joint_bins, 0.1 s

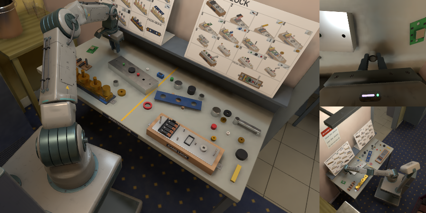R joints -35 59 -37 61 30 60 16, 731 189 47, 17 -5 -98, 24 97 0, 24. Torso joints 486. Base. Camera -171 -319 745, 65 15 -75, 34 -93 11

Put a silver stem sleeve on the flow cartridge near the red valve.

121 117 126 138 124 130 130 33 128 128 128 128
